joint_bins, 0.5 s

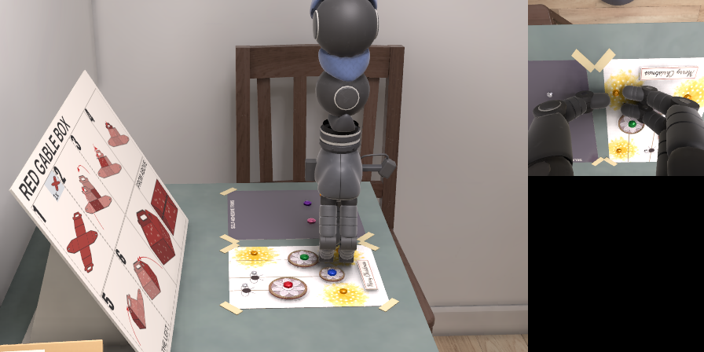R joints -42 120 13 126 -51 0 96, 529 -487 803, 0 0 -100, 71 71 0, 17, tips 0 -20 159, 15 19 160, -15 19 160. Torso joints 640. Base. Camera 1353 212 1426, -63 -66 -42, -73 69 1

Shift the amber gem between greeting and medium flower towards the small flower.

128 128 128 128 128 128 128 2 128 134 128 128 121 128 128 121 128 128 128 128 128
